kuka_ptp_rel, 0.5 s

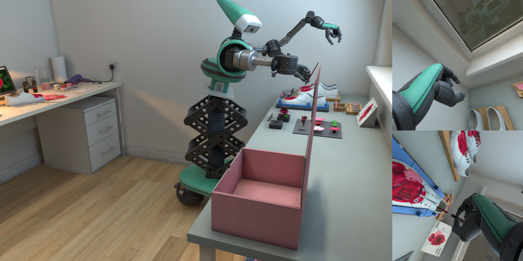R joints 100 34 -92 127 28 -96 16, 514 -72 151, 57 -63 -52, 64 74 -19, 0, tips 18 35 107, 19 52 108, 7 45 63, -10 43 56, -22 41 51. L joints 99 25 -48 82 38 -86 37, 699 126 365, 35 0 -94, -94 1 -35, 13, tips 15 -27 124, 15 -67 125, 6 -43 74, -10 -40 66, -21 -39 60. Torso joints 166. Base. Camera 51 -1978 519, -10 94 -34, 99 10 -2

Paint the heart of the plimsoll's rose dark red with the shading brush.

R: PTP_REL {A1 -2.82, A2 -7.32, A3 -4.89, A4 5.12, A5 -3.35, A6 -8.06, A7 4.07}
L: GRIP(13.7)
